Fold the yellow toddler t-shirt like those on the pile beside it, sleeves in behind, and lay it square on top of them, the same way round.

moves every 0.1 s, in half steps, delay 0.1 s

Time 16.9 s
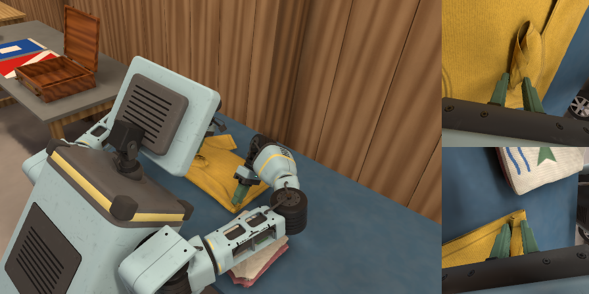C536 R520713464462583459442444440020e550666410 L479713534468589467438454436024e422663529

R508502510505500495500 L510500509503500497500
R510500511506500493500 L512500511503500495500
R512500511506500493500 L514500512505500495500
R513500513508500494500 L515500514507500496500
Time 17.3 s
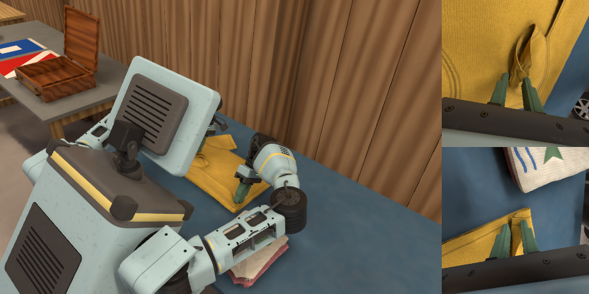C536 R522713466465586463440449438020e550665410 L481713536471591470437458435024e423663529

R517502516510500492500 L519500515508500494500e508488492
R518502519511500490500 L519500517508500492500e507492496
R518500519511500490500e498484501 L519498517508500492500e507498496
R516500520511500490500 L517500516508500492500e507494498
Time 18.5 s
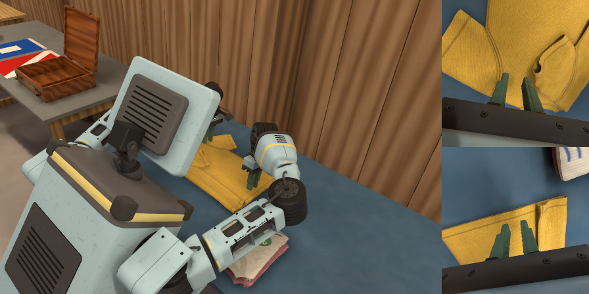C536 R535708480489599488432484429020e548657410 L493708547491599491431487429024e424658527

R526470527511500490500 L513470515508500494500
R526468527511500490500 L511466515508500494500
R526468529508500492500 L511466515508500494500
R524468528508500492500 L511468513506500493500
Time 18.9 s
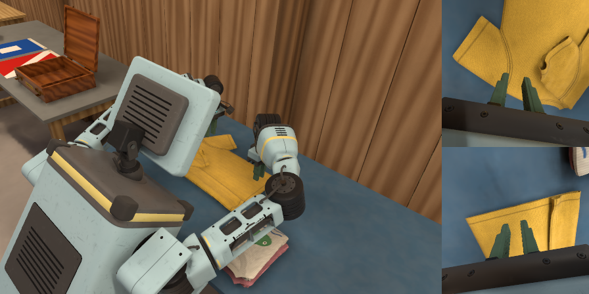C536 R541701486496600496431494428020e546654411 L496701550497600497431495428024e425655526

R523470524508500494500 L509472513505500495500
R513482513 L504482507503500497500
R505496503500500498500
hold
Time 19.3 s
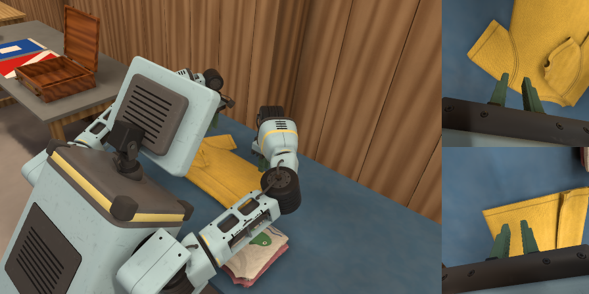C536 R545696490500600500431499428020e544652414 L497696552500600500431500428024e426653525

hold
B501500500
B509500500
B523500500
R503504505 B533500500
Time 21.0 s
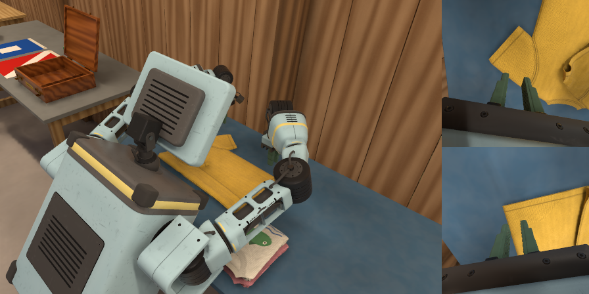C536 R555696500500600499431500428023e553652424 L507696563500600500431500428024e435653535

R501524502 L510524509
R501528502 L510528511
R502530500 L509530513
R502532500 L509532513
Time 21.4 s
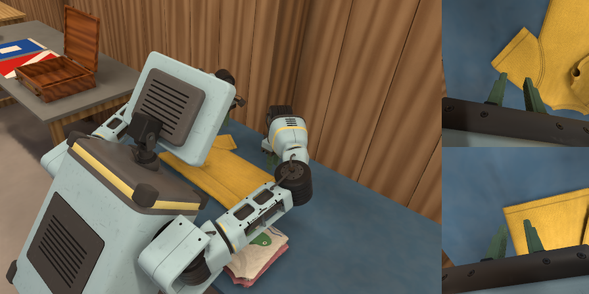C536 R555702501500600499431500428030e554655424 L509702564500600500431500428035e438656534

R502530500502500500500 L512532511
R502528500 L512528511
R501526502 L508526510
R500522502 L506522508
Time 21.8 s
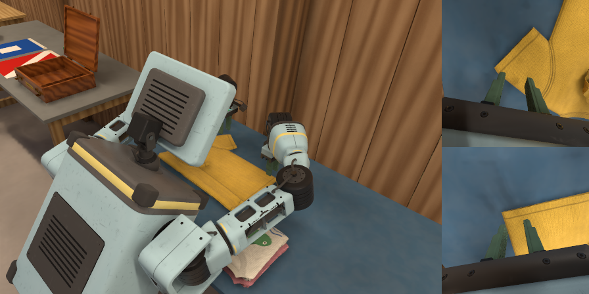C536 R556708501500600500431500428030e555658424 L511708567500600499431500428035e442661533

R500516502 L504516507
R500508500 L503508503
L502502500
R500500500
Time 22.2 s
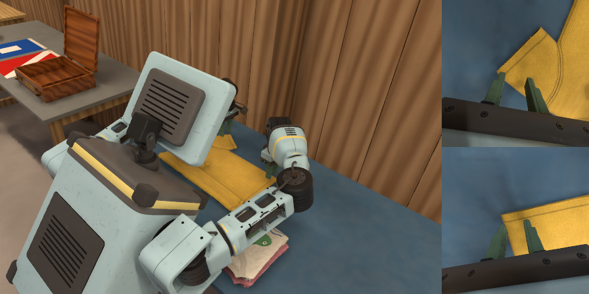C536 R556712501500600500431500428030e556660424 L512712568500600500431500428035e444663532

hold
R500502500 L500502500
R502510500 L500510502
R504516501 L501518502502500500500
R504520501500502500500 L501522502
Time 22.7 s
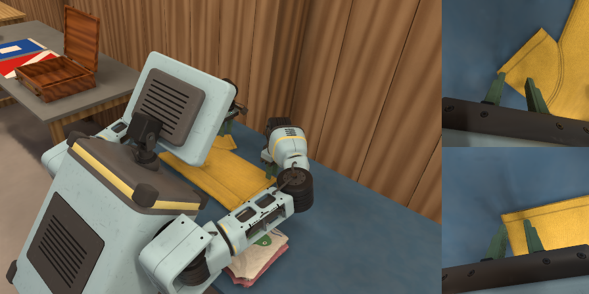C536 R556713501500600500431500428030e556660424 L512713568500600500431500428035e444664532

R504518501 L501522502
R502514500 L500516502
R500510502 L500508500
R500508500 L500506500
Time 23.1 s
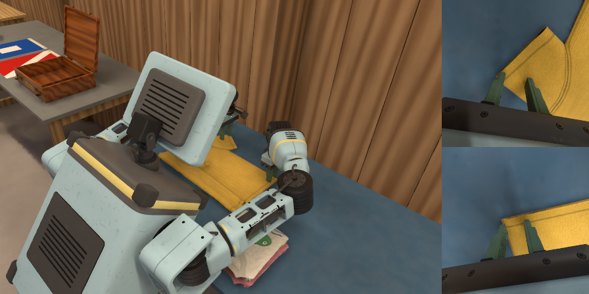C536 R557717501500600500430500429030e556662424 L512717569500600500431500428035e444666533

R500508500 L500506500
L500506502
L500508500
hold
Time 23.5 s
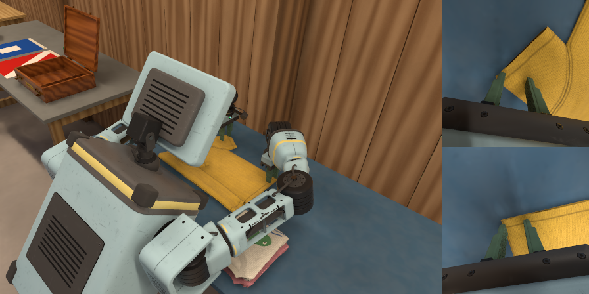C536 R556717501500600500430500429029e556663424 L512718569500600501431501428035e444666533

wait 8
R500508500500500502497 L500508500500500500497
hold
R500508502500500500497 L500508502500500502497
hold
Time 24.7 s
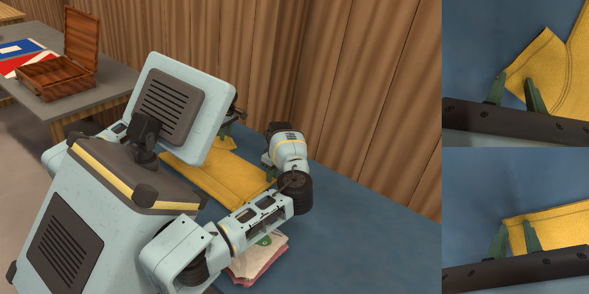C536 R556717501499600500430500429027e556663424 L512718569500600501431501428032e443666533

R502508500500500500497 L501508502500500500497
hold
R501508502500500500497 L500508500500500500497
hold
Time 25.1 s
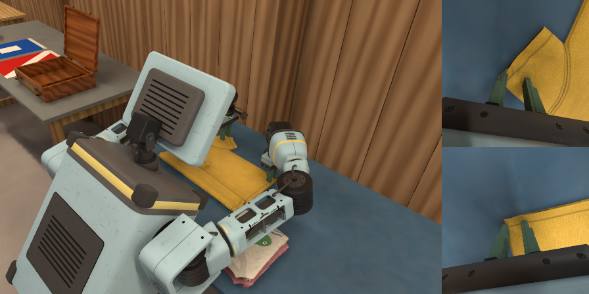C536 R556717501500600500430500429022e556663424 L512718569500600501431501428027e444666533

R502508500500500500497 L501508502500500500497
hold
R502508500500500500497 L501508502500500502497
hold
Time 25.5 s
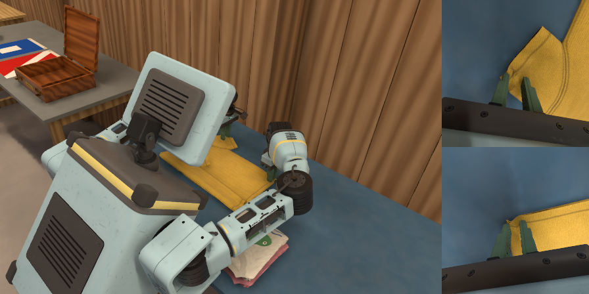C536 R556717501500600500430500428017e556663424 L512718569500600501431501428022e443666533

R502508500500500500497 L500508500500500500497
hold
R501508502500500500497 L502508500500500500497
hold
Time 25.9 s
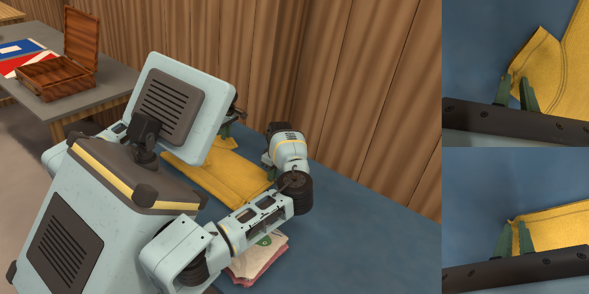C536 R556717501499600500430500428012e556663424 L512718569500600501431501428016e443666533

R500508500500500500497 L500508500500500500497
hold
L501508502500502502497
hold
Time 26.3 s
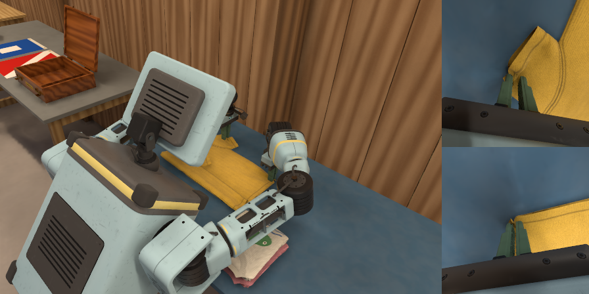C536 R556717501500600501430500429005e556663424 L512718569501600501431501428011e443666533

L500508500500500500497
hold
hold
hold
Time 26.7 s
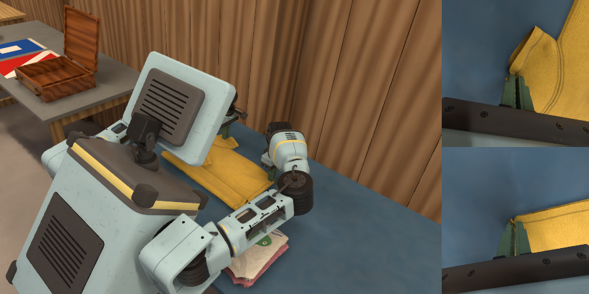C536 R556717501500600501430500429005e556663424 L512718569501600501431501428004e443666533

hold
L500508502498500501507
hold
hold
hold
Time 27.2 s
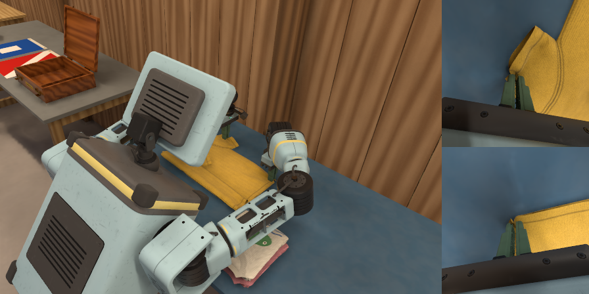C536 R556717501500600501430500429005e556663424 L512718569500600500430500428004e444666533

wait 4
R502504500499498498500 L500500500502500500500
R502502500501498496500 L498492500502500499500
R500498500503500497500 L499486498
R500494500503500497500 L497478497503500497500
R500492498503500495500 L495476495
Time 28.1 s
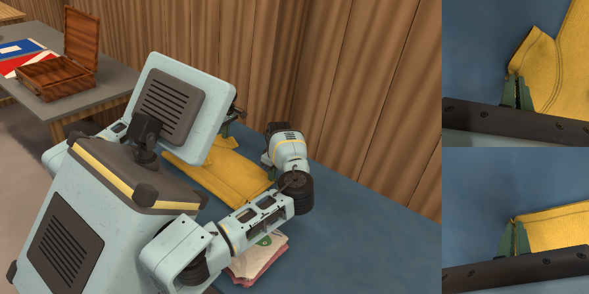C536 R556716501502600501431502428005e556662423 L512716569501600501431502428004e442665534

R499490498505500495500 L493474494503500497500
R497488497505500495500 L494474492505500497500
R497488497505500495500 L492472490505500495500
R497488497505500495500 L489472487503500495500
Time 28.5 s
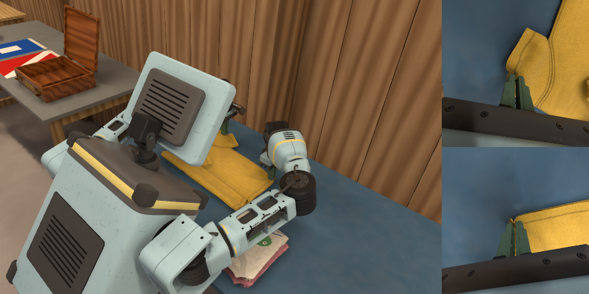C536 R556714501505600505431507428005e557660421 L511711567503600505431506428004e437662536

R497488497505500495500 L487470487503500495500
R495486495508500494500 L485470484505500495500
R494486492508500494500 L484472482505500495500e463476510
R492488492508500494500 L480472481505500495500
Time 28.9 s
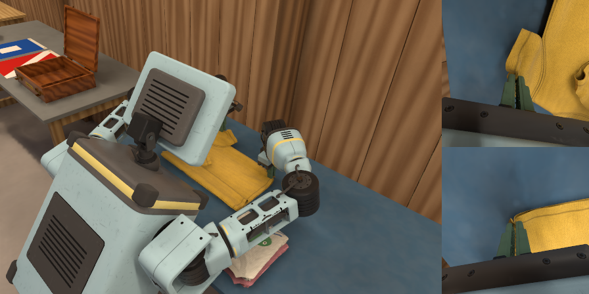C536 R555712500510599509431513429005e559658418 L508704564508599508431511429004e429658539

R492488492508500494500 L478474478505500495500
R492490492508500494500 L477478476505500495500
R490488489508500494500 L475478474505500495500
R491490487506500491500 L474480473506500493500
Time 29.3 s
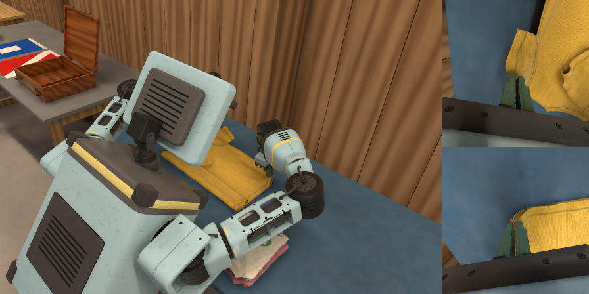C536 R553709498515598515432521430004e560656414 L503699560512599513432517429004e421654542

R489492487508500492500 L474484471506500493500
R488494489508500494500 L472488471505500495500e458488504
R489494487508500494500 L472492471505500495500e462488503
R487496487508500492500 L470494470506500493500e460494505
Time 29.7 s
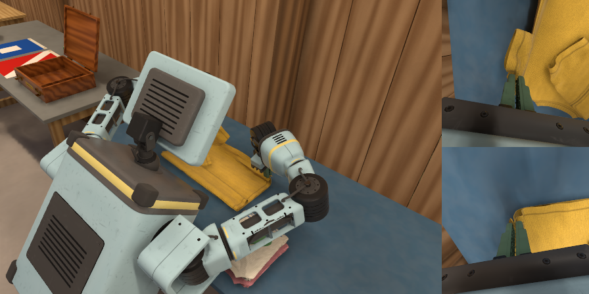C536 R551707496520596521434529431004e561654410 L497695553516597517433524430004e411651543

R487498487508500492500 L471496468506500493500e460498505
R487500487508500492500 L471502468505500495500e462498503
R487500487508500494500 L471506468505502495500
R487504487508500494500 L470510470505502495500
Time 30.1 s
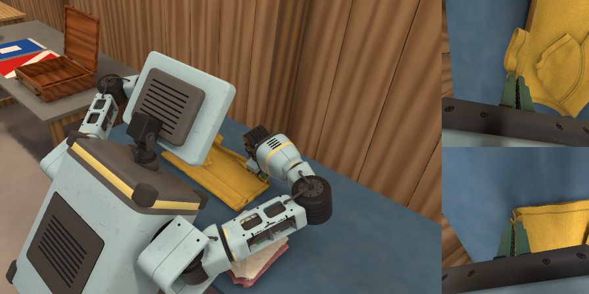C536 R548706493527593527436538433004e563653406 L491694546521595522434531431004e402650544

R489506487508500492500 L472510471506500493500e470514505
R489506487508500492500 L476514472506500493500e476522507
R489506487506500493500 L475518476505500495500e478520505
R490508489506500493500 L476520478505500495500
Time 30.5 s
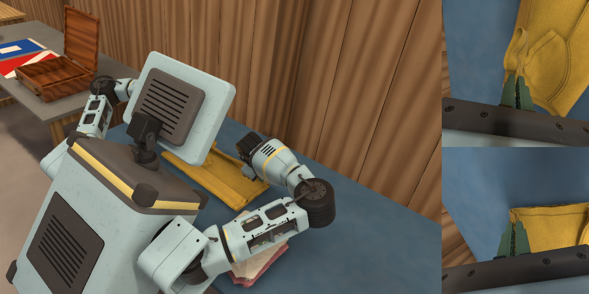C536 R545707490532589533438546436004e563653404 L484697540526593526435537433004e396653545

R492508492508500494500e502496492 L479520476505500495500
R492510492507500496500 L480522479505500495500
R492510492505500495500 L482524481505500495500
R494512492505500495500 L483526484505500497500
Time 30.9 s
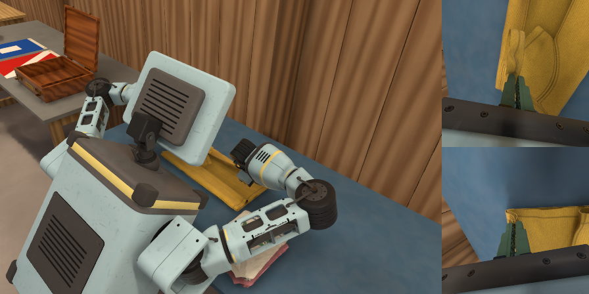C536 R543709488536585538441552439004e564652402 L480701535530591530437542435004e391655546

R495510495506500493500 L487524487505500497500
R495510495505500495500 L489522487503500497500
R495508495505500495500 L490522489503500497500
R497508495 L492522492503500497500
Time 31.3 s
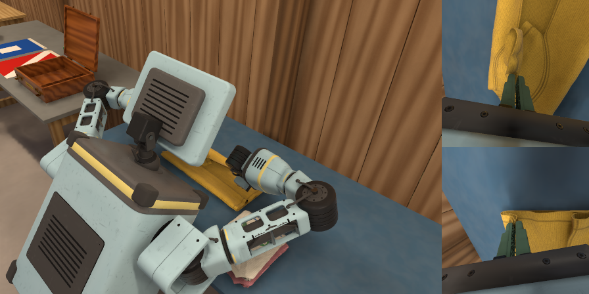C536 R542711486540582541443557441004e564653402 L476706532532589533438546436004e388658546

R497508495503500497500 L494520492503500497500
R499508498503500497500 L494518492503500497500
R499506498503500497500 L495516495502500499500
hold
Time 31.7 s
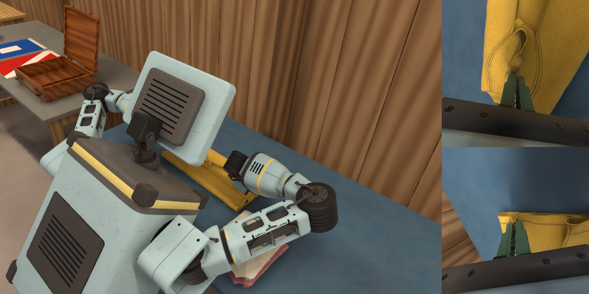C536 R541713486542580543445560442004e564654402 L475711530534587535439549438004e387660547

L498502500
hold
L500500500
hold
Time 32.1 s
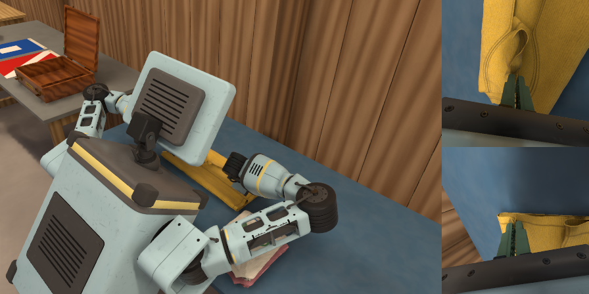C536 R541713485543579544445561443004e565655402 L474712530534587536439550438004e387661547

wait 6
R498500500500500500516 L500500500500500500520
R499500498 L499498498
R497498497 L497498497
R497498495500502502500 L497498495
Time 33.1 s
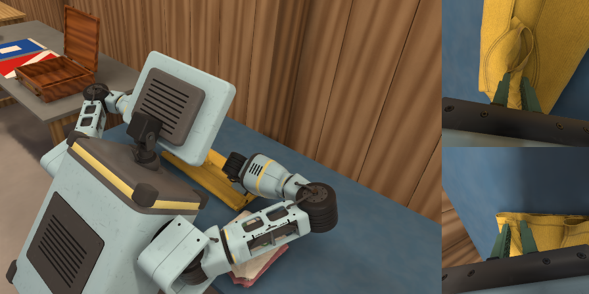C536 R541713485543579544445561443020e565654402 L474712529534587536439550438024e387661547

R497498495 L495500495
R497498495500500502500 L496500493498500501500
R493500494497500503500 L496500491
R492500492497500503500 L494500490497500503500
